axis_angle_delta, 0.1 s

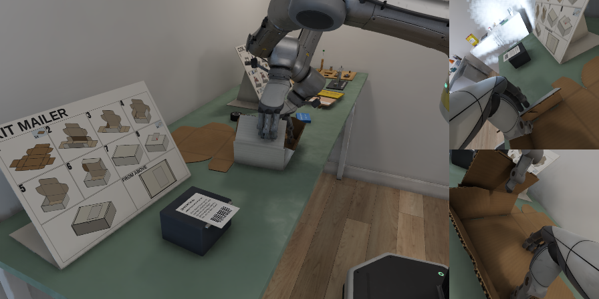R 590 -50 797, 1 1 -100, 91 41 1, 89, tips 10 -3 133, 25 101 136, 6 104 134, -11 104 131. L 586 96 900, 0 -17 -98, -2 -98 17, 27, tips 15 -29 134, 25 -72 136, 6 -73 135, -11 -73 132. Base. Camera 405 978 1282, 30 -84 -45, -94 -33 0

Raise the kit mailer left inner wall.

right position: -0.2 -0.2 -1.3; rotation: -0.38 0.91 0.14 1.1; gripper: 8.6; thumb: 0.0 0.3 0.1; index: 0.0 0.1 0.0; middle: 0.1 -0.1 0.1; ring: 0.0 0.0 0.0
left position: -0.1 -1.1 -0.2; rotation: 0.47 0.88 -0.01 0.1; gripper: 2.7; thumb: 0.0 0.0 0.0; index: 0.0 0.1 0.0; middle: 0.0 0.0 0.0
